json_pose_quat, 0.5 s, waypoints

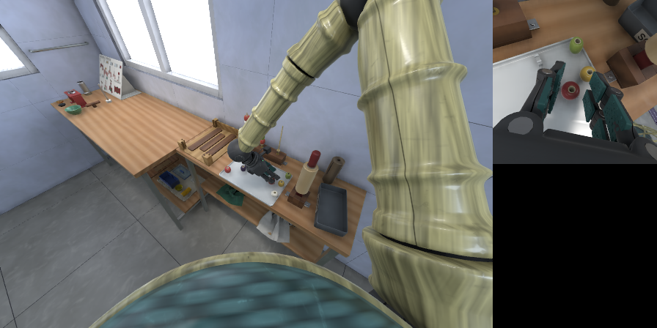R 606 -173 66, 8 -63 -77, -99 -14 1, 39. Head -6 46. Camera 130 -8 642, 69 -7 -72, -10 -99 0
{"arm": {"position": [0.606, -0.173, 0.066], "rotation": [0.226, 0.711, -0.616, 0.254], "gripper": 0.039}, "head": [-0.100, 0.800]}

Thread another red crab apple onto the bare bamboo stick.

{"arm": {"position": [0.608, -0.184, 0.040], "rotation": [0.225, 0.711, -0.616, 0.254]}}
